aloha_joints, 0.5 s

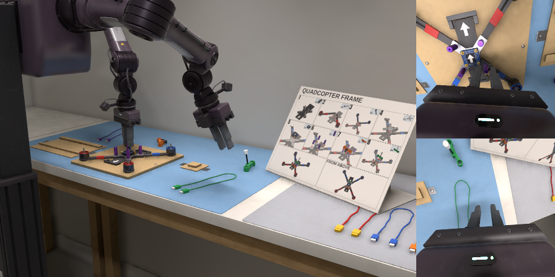R joints 95 104 -120 126 -56 -35 -76, 339 -453 131, 29 -25 -92, -4 -97 25, 22. L joints 100 -5 -135 107 -44 -3 -170, 321 -4 55, 1 1 -100, 11 99 1, 19. Torso joints 872. Base. Camera -600 -1292 494, 69 67 -26, 69 -72 -1
[1.743, -0.085, -2.361, 1.869, -0.761, -0.053, -2.964, 0.18, 1.661, 1.815, -2.100, 2.200, -0.978, -0.607, -1.333, 0.20, 0.872, 0.000, 0.000, 0.000]

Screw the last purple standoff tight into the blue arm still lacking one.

[1.584, 0.048, -2.200, 1.842, -0.964, -0.149, -2.009, 0.18, 1.661, 1.816, -2.100, 2.200, -0.978, -0.606, -1.334, 0.20, 0.872, 0.000, 0.000, 0.000]
